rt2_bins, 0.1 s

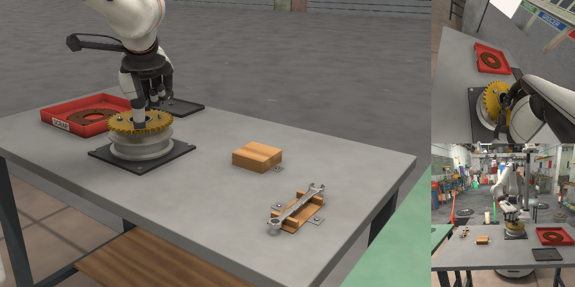R 536 -26 83, 1 -1 -100, 63 77 0, 8, tips 24 46 155, 25 88 157, 9 62 105, -14 58 93, -30 56 84. Base. Camera 18 -751 409, 66 64 -39, 69 -73 -1

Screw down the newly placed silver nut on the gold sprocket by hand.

0 128 129 128 129 128 168 242 128 128 128 128 128 128 128 128 128 128 128 128 128 128 128 128 128 128
